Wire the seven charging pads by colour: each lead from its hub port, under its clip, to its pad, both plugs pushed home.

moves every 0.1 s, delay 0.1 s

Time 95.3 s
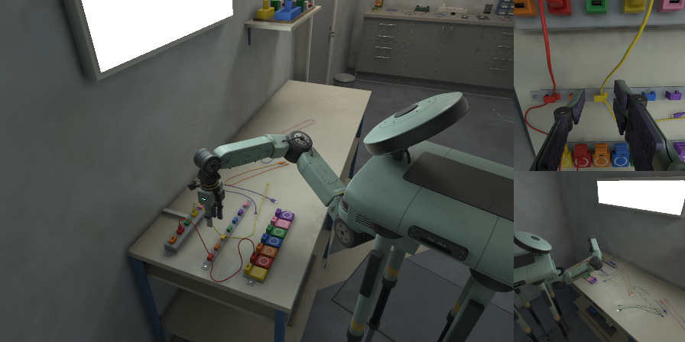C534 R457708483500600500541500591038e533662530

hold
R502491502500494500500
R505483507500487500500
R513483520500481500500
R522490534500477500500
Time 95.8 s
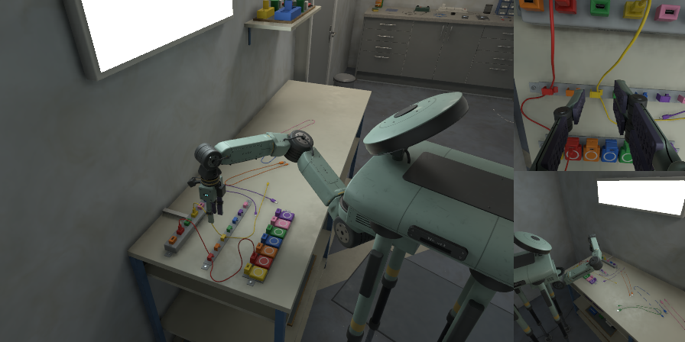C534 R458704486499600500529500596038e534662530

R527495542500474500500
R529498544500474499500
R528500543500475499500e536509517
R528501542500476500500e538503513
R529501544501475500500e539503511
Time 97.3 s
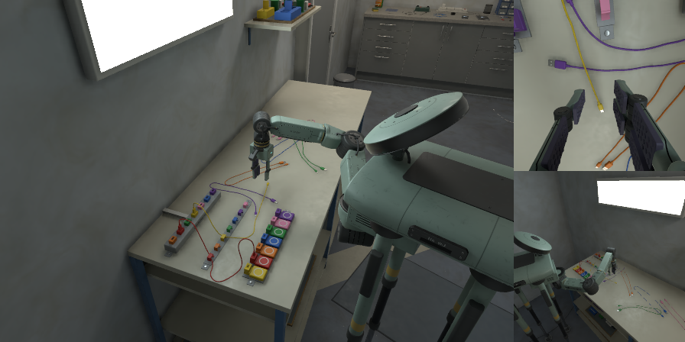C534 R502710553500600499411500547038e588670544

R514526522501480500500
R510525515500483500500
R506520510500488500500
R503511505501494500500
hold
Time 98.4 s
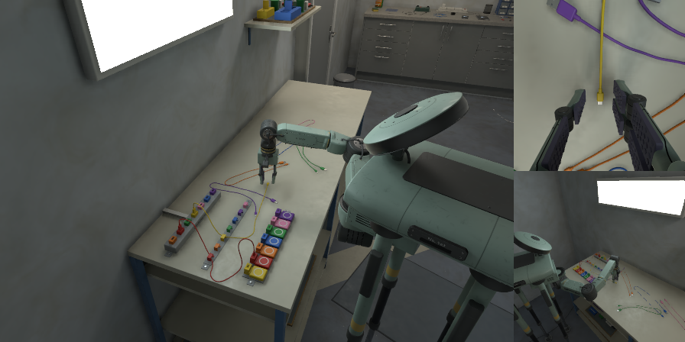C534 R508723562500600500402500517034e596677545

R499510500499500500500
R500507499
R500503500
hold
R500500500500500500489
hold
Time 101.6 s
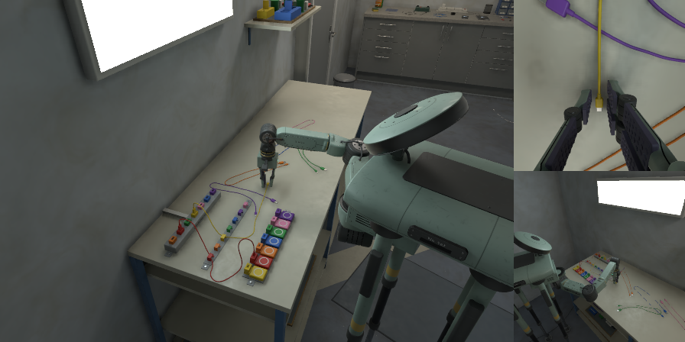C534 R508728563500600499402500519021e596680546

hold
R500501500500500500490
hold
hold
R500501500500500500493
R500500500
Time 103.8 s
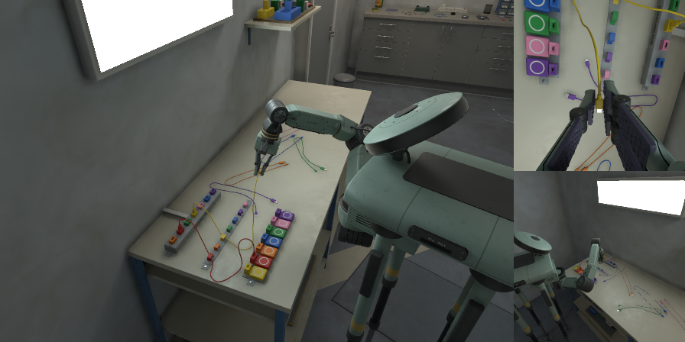C534 R499682520476597497406478526011e596659539

R478487443494501502500e464495503
R477492443494501500500e456499503
R477495442494501500500e450501502
R476496441494501499500e446502499
R476497442494501499500e446500494
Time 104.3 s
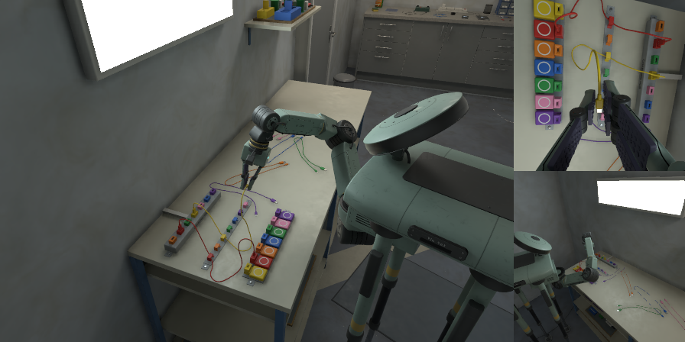C534 R487676489474596488407479531011e575656539

R476497443495502499500e446500489
R476497442494502500500e442504486
R476497441494502499500e443504482
R477499443494503498500e445505478
R478503443494507497500e450502474
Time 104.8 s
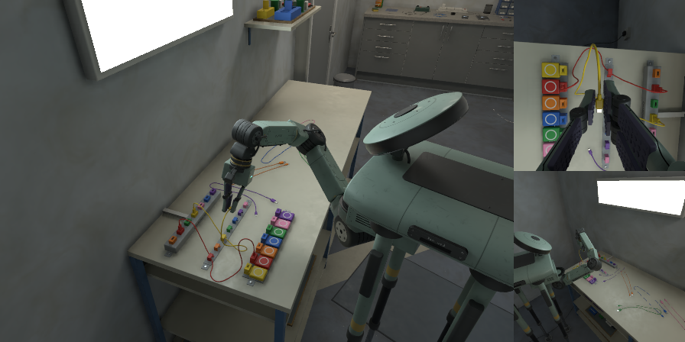C534 R474675458477595480408485536011e545656533

R483513455496516494500e459504476
R489522467497524490500e469503479
R496527483499528489500e478508487
R501528494500529489500e487506493
R504529501502529490500
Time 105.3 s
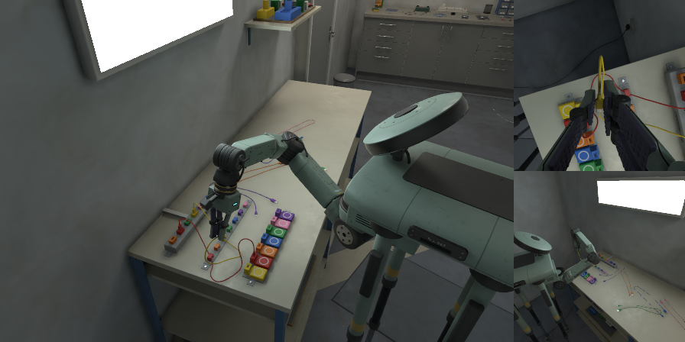C534 R468684439485597483427500568011e524658520

R506528505503529490500e497501498
R507529507504530491500e494508500
R507529507504529493500e497504500
R508528508505528496500e503498501
R509527508505528499500e501506504
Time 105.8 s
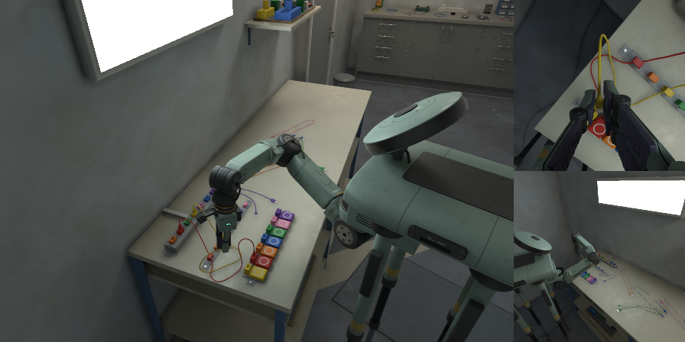C534 R472700442494600495473503596011e522659519

R510528509504527503500e505506508
R512529511504527507500e508507511
R514526511504525511500e509511514
R513524510502522514500e513506513
R511520509501518513500e514500511
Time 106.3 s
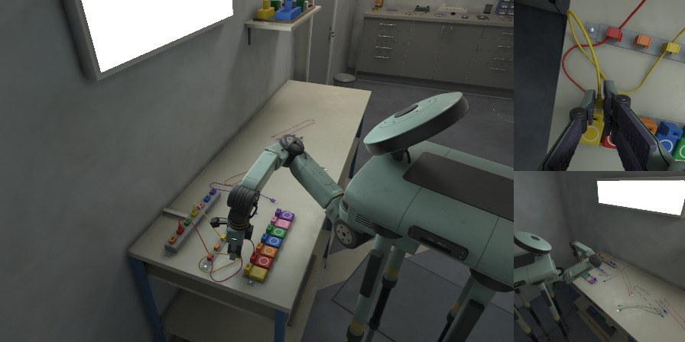C534 R478715447482598507522497598011e525663524

R509515508501514511500e508504508
R505509504500508506500e503507506
hold
R500500500
hold
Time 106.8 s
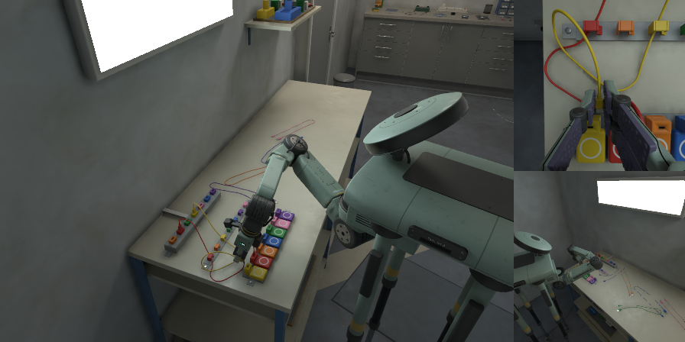C534 R481720450471595511538500592011e529665528

R501501500
R503505499501500500500
R505509497
R506507496
R506502497
R504497498499500499500
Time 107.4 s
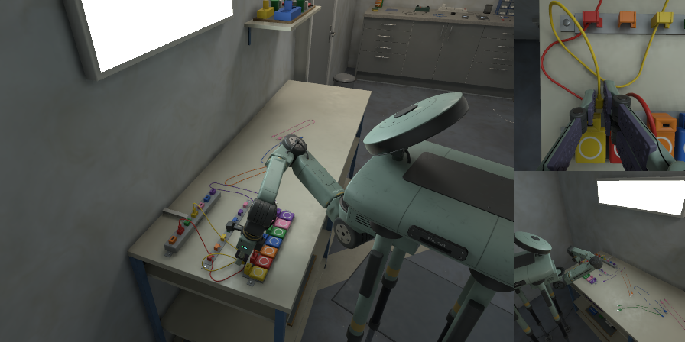C534 R483723449471595512538499593011e528665527

R503495499499500497500
R503493499498500494500
R503493498497500492500
R503495498496500491497
R503497498496500491507
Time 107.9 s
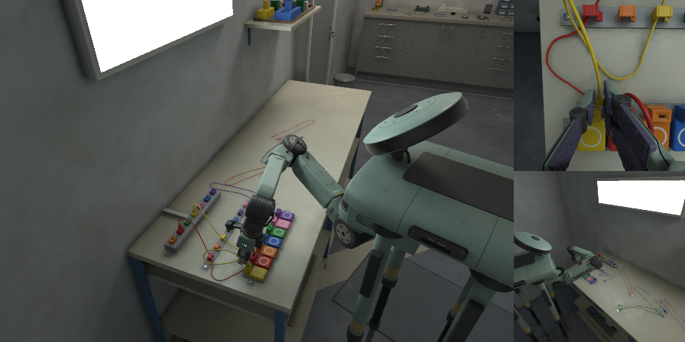C534 R484721448478597510538499592011e528665527

R503499499496500491500
R504502499497500492500
R504503499497500493500
R503502499497500494500
R502501499498500494500
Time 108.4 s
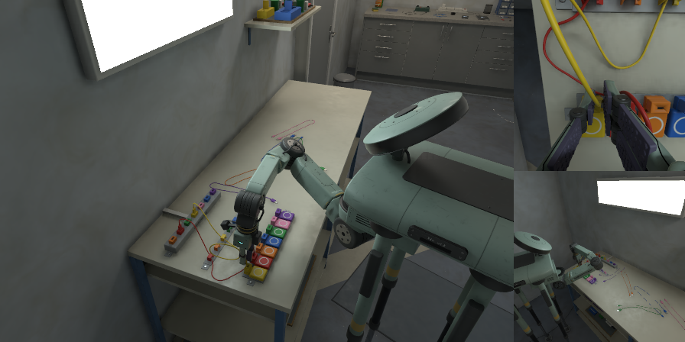C534 R486720448493600504538500593011e526668528

R502501499498500494500
R502501499
hold
hold
R500498500500500499490
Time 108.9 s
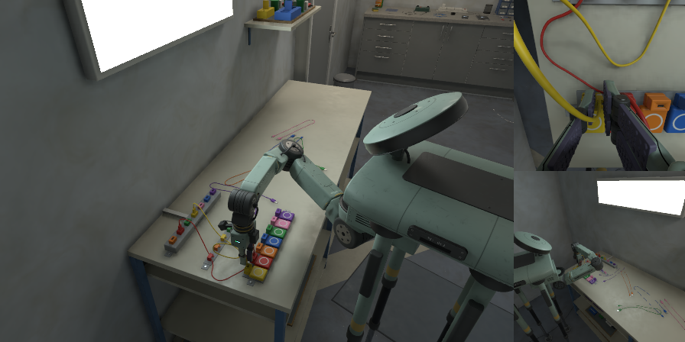C534 R486720447499600501538500592011e526670528

R498495501499500499500
R497491500497500499500
R499489498493500499500
R503491496488500498500
R506495494486500497500
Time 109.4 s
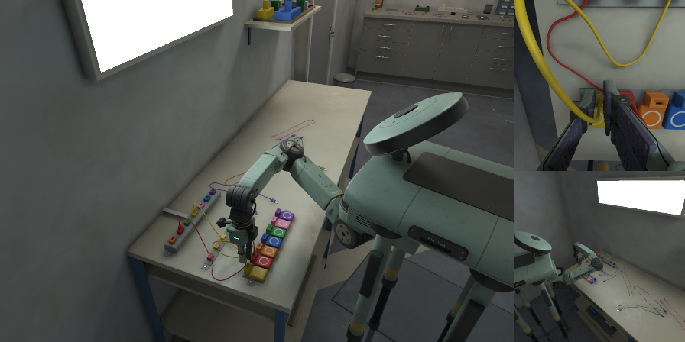C534 R485717447501600495538504592010e526671529

R506501494487500497500
R505506496491500498500
R503507498495500499500
R501505499
hold
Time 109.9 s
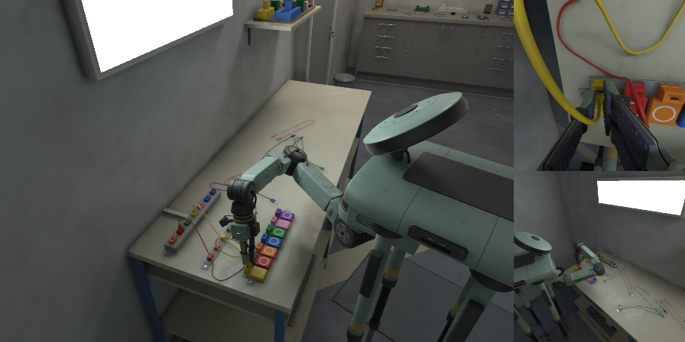C534 R488718445505597476538520590010e530680534

R500502500
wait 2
R499502501
R497502501
R496502502
Re498505500
R499502503502500503500
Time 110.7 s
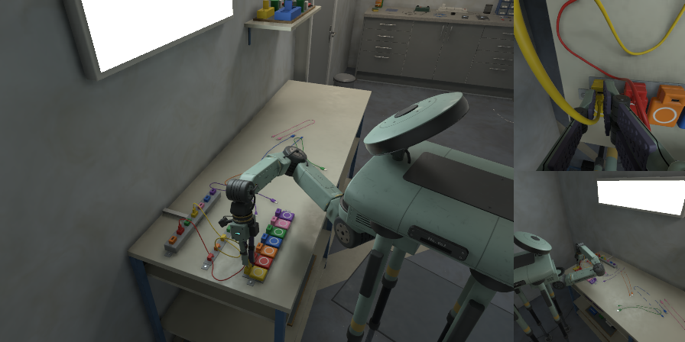C534 R487718445506597476538520590010e530681534

R501501503505500506500
R502500502511501506500
R502500500515501504500
R501501499516500501500
R500502498514500499500
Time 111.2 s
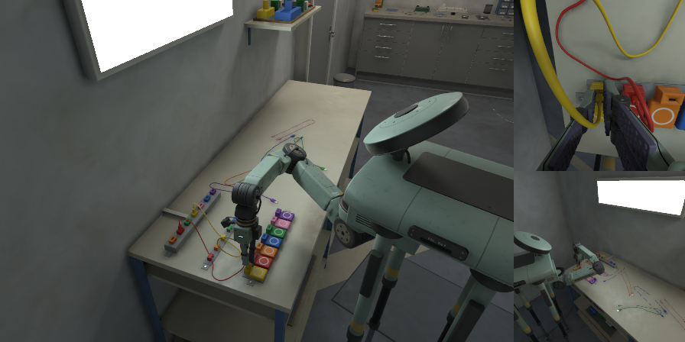C534 R488718444499599488538512592010e528675531

R500504499509500498500
R500505500
hold
hold
hold
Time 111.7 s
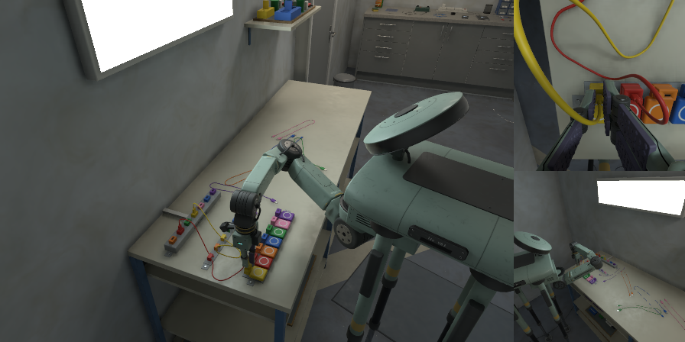C534 R488718444500600500538500593010e524669526

R501506501
R501509501
R501510500
R501510500
hold
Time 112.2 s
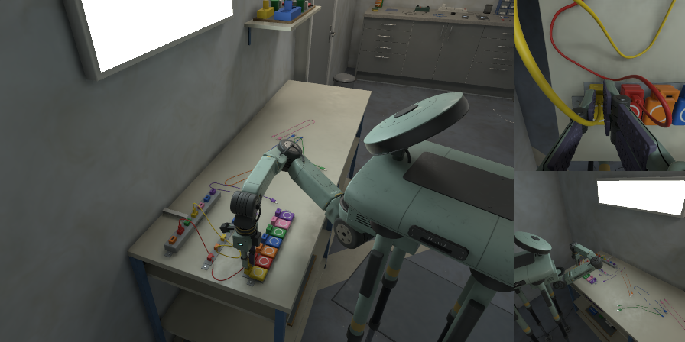C534 R488719444500600500538500593010e524669526

hold
R501505500
R501500500
R501499500
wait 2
R501500500500500500513
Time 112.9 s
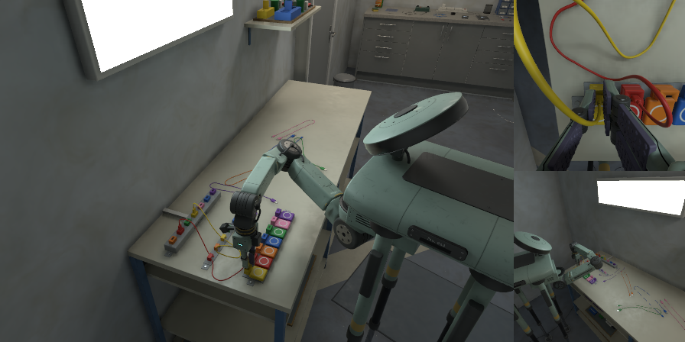C534 R488719443500600500538500593010e524669526

hold
hold
hold
hold
hold
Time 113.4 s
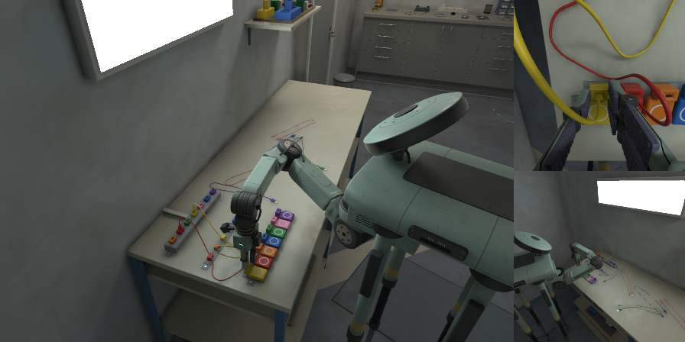C534 R488719444500600500538500593023e524669526

hold
R500489500
R500475500
R500462500
R500454500
R500450500e502480491
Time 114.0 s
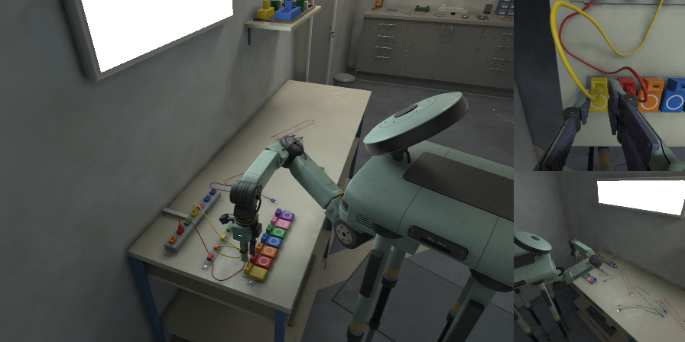C534 R488707444500600500538500593023e525664525

R501453504500502500520e504483493
R503465519500508500500
R507479536500514500500
R510493547500518499500
R511502552500520499500
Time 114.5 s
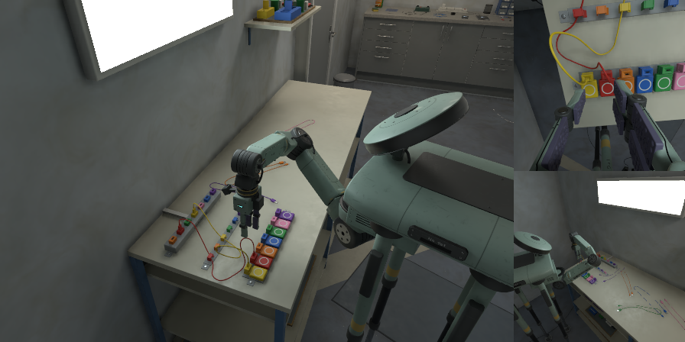C534 R490688454499600500551500586041e532657526

R512506554501521500500e543512527
R512507554501521500500
R511507553500521500500
R511506553500521500500e549502513
R512506554501521499500e552495508
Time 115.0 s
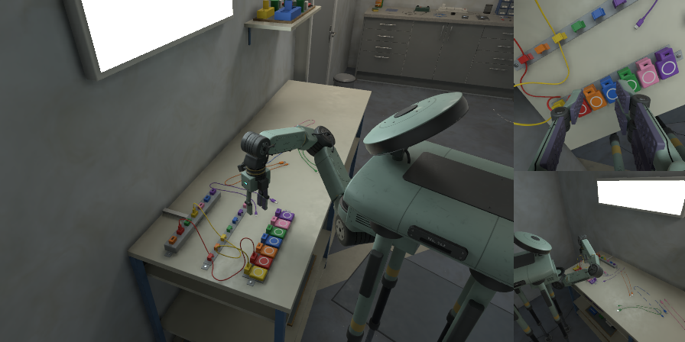C534 R496692483499600500580501561043e556662539

R512506554501521499500e547498505
R511506553501521500500
R511507554501521500500
R511506553500521500500
R511506552500521500500e534494495
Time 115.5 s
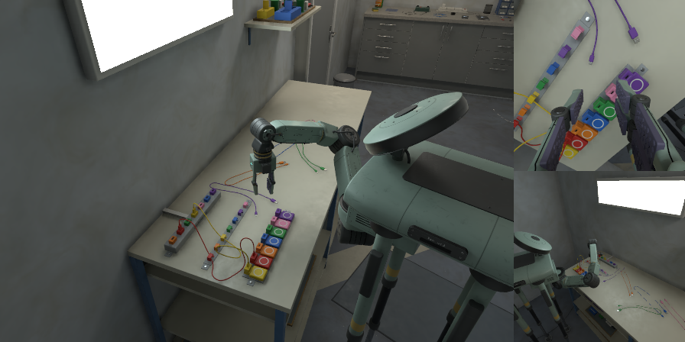C534 R503695512500600500597500525043e580664543

R511506553501521500500e532490492
R511506553502520500500
R511506554501521500500
R511506553501521500500
R511506553501521500500
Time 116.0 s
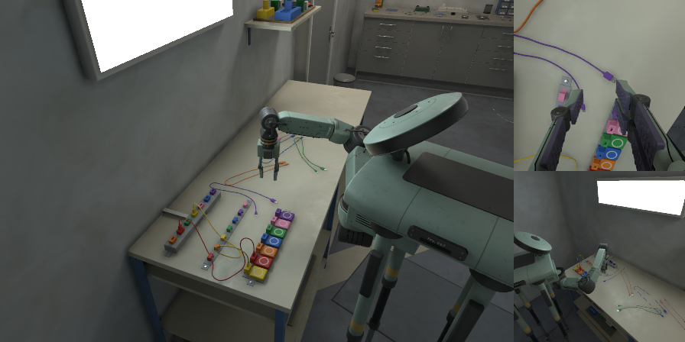C534 R509698540500600500599500486043e594663541

R511506552501520500500
R511506554501521500500
R511506554501521501500
R511506554501521501500
R510507553501521500500e491506505
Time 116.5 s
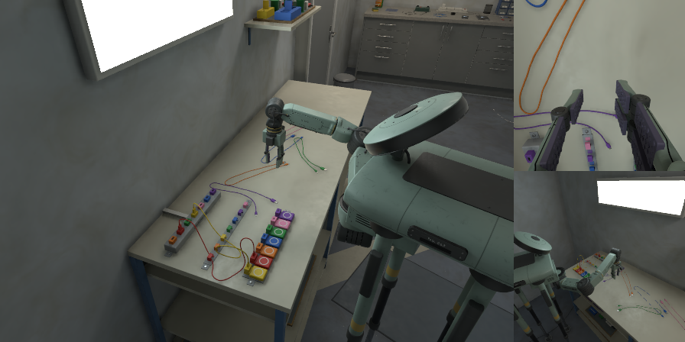C534 R515702569500600500586500450043e597664541

R510508553501521500500
R509510551501521500500
R509515546501520500500
R507521540501520500500
R505528533501519500500
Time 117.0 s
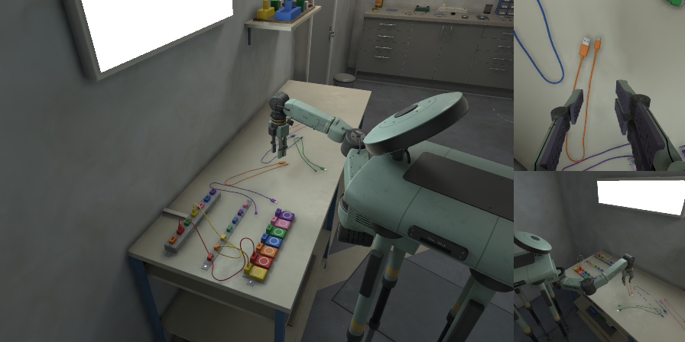C534 R521708596500600500561500420043e592667543

R503531524501516500500
R502529517501513500500
R501523511501510500500
R500513506501506500500
hold
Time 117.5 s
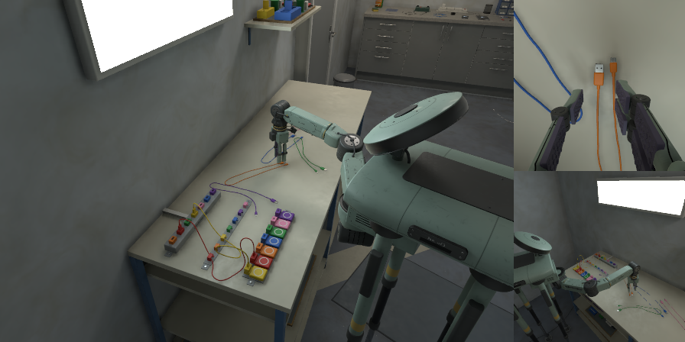C534 R523722606500600500539500408043e588674546

hold
hold
hold
R494503499500500500482
R489506498
R487509498500501500500
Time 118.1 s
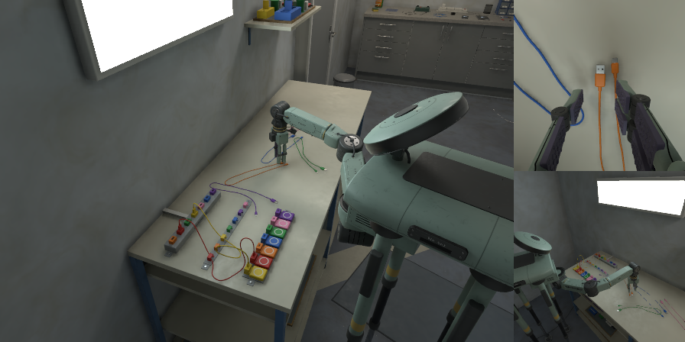C534 R522722607500600501538500407043e588675546

R489510498
R494510498
R500510498
R506507499
R511503501
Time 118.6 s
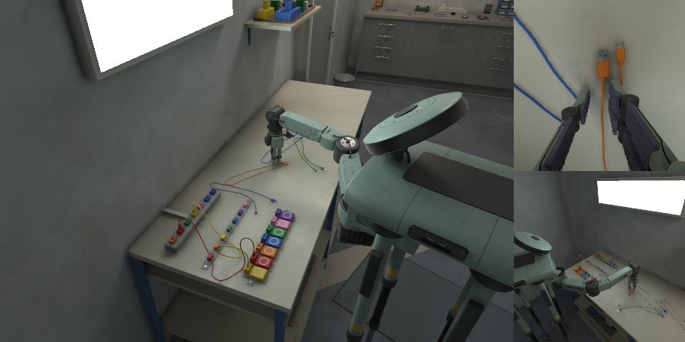C534 R518727605500600501537500407025e586677547

R513500503
R513500504
R508500503
hold
hold
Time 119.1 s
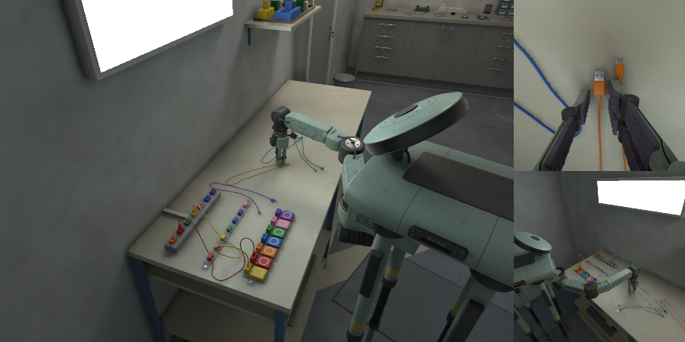C534 R523728607500600501537501407025e590678546

R499500500500500500488
R500501500
hold
hold
hold
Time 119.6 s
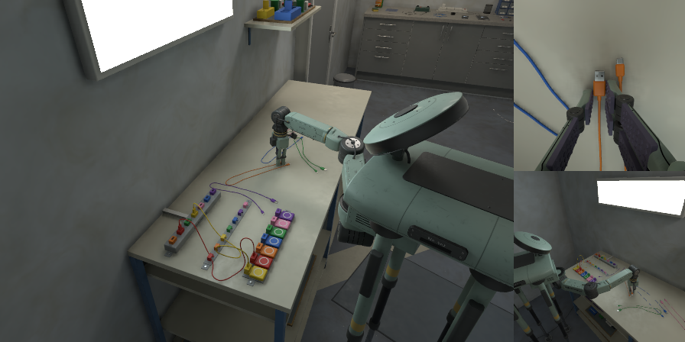C534 R523728607500600500537500407015e590678546

hold
R500500500500500500497
hold
hold
R500488498
